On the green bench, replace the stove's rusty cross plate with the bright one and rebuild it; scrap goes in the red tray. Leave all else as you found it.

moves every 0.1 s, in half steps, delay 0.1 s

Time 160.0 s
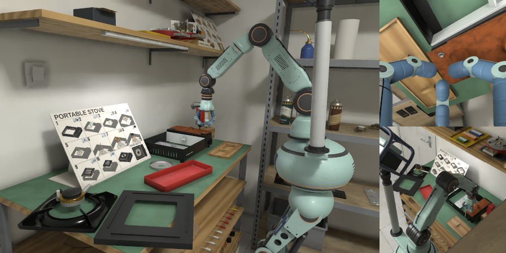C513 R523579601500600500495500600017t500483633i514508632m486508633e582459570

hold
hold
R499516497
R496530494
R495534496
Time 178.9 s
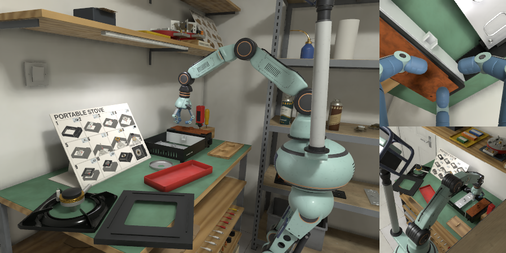C513 R491576608492600504401492514042t500471632i525514632m475515632e566475573

R561492548496472488500
R541496532496482492500
R522498517498490495500
hold
R500500500501500498500
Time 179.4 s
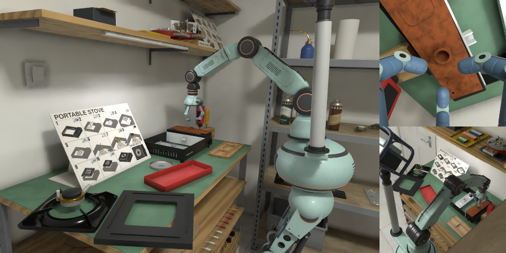C513 R504574617499600500400499495042t500471632i525514632m475515632e572473579

R500500500
hold
hold
R498528499500504500500
R498556499500508500500
R498562499
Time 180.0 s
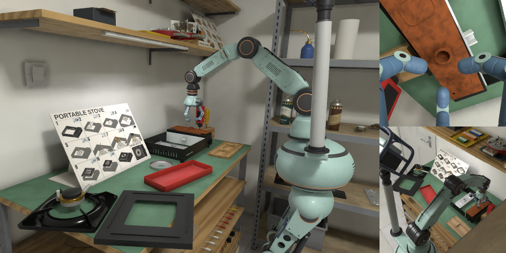C513 R504577617500600500400500497042t500471632i525514632m475515632e571474579

R501550498
R501530498
hold
hold
hold
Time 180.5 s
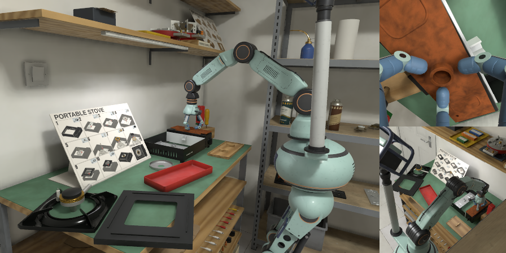C513 R503588617500600500400500499042t500471632i525514632m475515632e568479581

Rt500505500i496498500m504498500
hold
Rt500505500i496498500
Rt500503500i496498500m504498500
Ri496498500m504498500
Rt500502500i496498500m504498500
